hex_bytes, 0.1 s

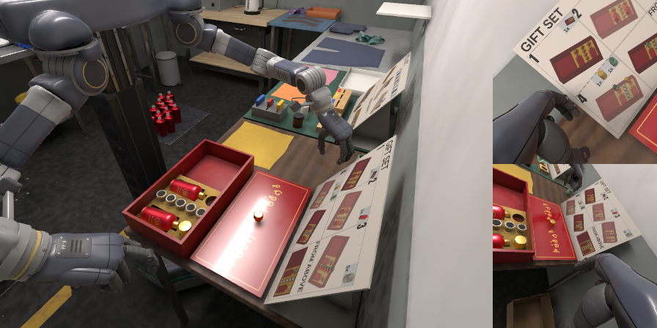R -222 429 199, 1 100 0, 93 0 37, 96, tips 15 -12 123, 23 106 124, 6 106 125, -10 40 66, -21 39 60. L 265 508 614, 7 99 -8, -66 10 75, 50, tips 15 -14 124, 23 -79 125, 6 -80 126, -10 -40 66, -22 -39 60. Base. Camera 631, 0 66 75, 100 0 0

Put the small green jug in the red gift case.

8008008008008008000008008008008008008008008008008008008008008008006D67998038017EE76E797800800800800800800800800800800800800800800800800800800
